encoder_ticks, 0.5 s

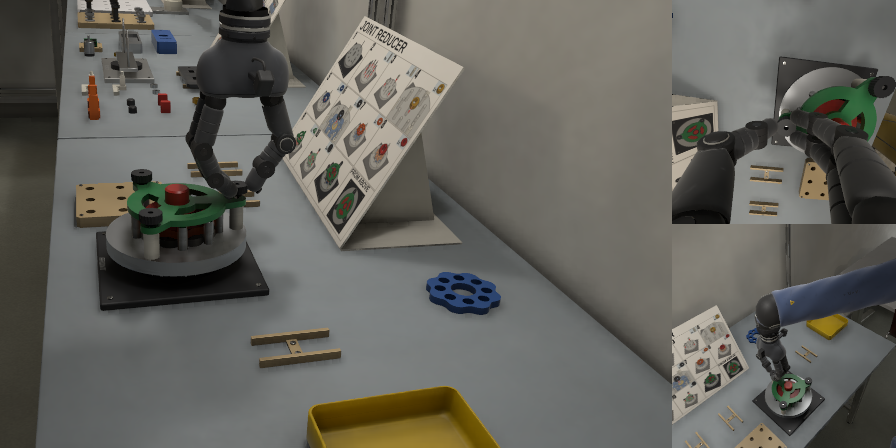R joints -5 138 5 120 -59 38 -30, 562 -506 120, 0 1 -100, -97 25 0, 15, tips 0 -19 176, 15 17 178, -15 19 178. Torso joints 410. Base. Camera 140 -1259 450, 56 72 -41, 81 -58 8
1988,3616,2106,3416,1373,2485,1710,15,0,-19,176,15,17,178,-15,19,178,410,0,0,2048

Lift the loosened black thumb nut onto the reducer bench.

1991,3664,2064,3422,1442,2500,1102,0,0,-9,173,15,10,175,-15,10,175,410,0,0,2048
